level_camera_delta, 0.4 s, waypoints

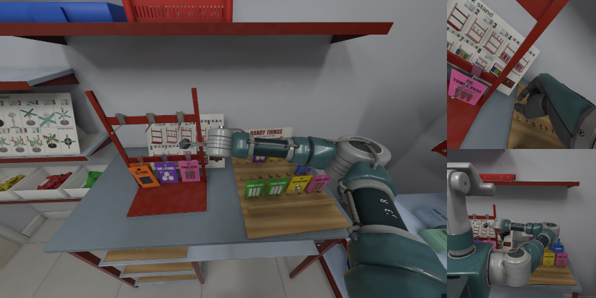R -27 408 457, -2 98 18, 2 -18 98, 0, tips 15 37 125, 16 57 125, 6 43 74, -10 40 66, -22 39 59. Base. Camera 623, 0 63 78, 100 0 0

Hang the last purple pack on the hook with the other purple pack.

R625508585504497498500t500500499i499500500m500500500r500500500l500500500 B500500500
